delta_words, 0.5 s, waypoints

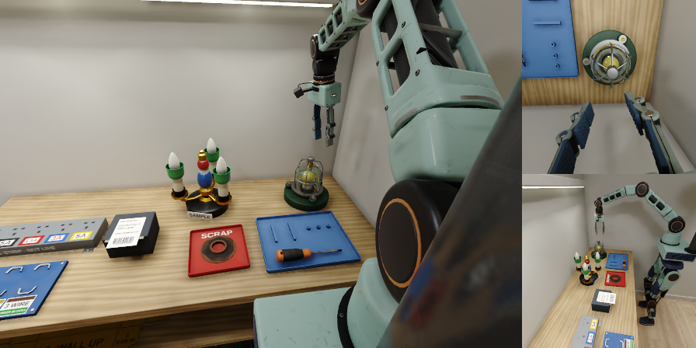R 221 315 790, 15 99 6, -40 1 92, 55. Base. Camera 580, 1 51 86, 100 -2 0

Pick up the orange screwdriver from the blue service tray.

R left 96 down 8 near 179 tipaway 6 cw 8 tipright 20 B500500500
